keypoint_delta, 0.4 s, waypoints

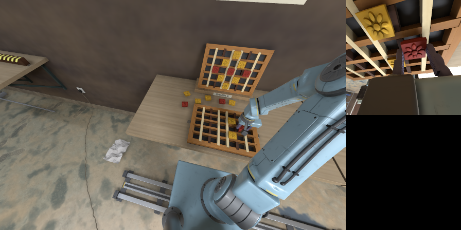R 396 601 347, 1 100 0, 97 0 -24, 43. Base. Camera 657, 0 81 59, 100 0 0

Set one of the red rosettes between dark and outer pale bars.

R501506501508501496490500501 B500500500
